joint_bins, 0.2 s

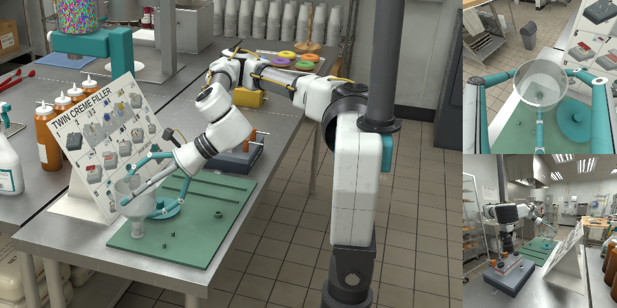R joints 95 37 -85 135 -136 85 21, 526 8 115, 75 23 -62, -4 -92 -39, 102, tips 0 -56 199, 50 30 199, -50 28 199. Torso joints 324. Base. Camera 101 1039 808, 16 -87 -46, -98 -20 2

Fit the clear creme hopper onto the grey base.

138 130 135 127 143 129 124 127 128 128 128 128 128 128 128 128 128 129 128 128 128
